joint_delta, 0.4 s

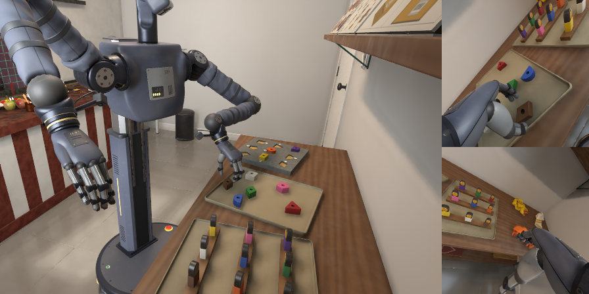R joints -5 140 -34 122 -26 3 156, 421 -451 262, 0 0 -100, 100 0 0, 96, tips 15 -12 123, 21 106 124, 4 106 125, -13 107 122, -28 104 102. L joints 45 44 -89 133 9 -89 89, 373 117 57, 0 0 -100, -100 0 0, 56, tips 15 -11 124, 24 -82 126, 6 -82 126, -10 -40 66, -21 -39 60. Torso joints 703. Base. Camera 949 -702 597, -56 73 -39, 78 62 5

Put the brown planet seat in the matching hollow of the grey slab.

L484498491482477518506488t499493500i500508500m500508500r500500500l500499500 B500500500
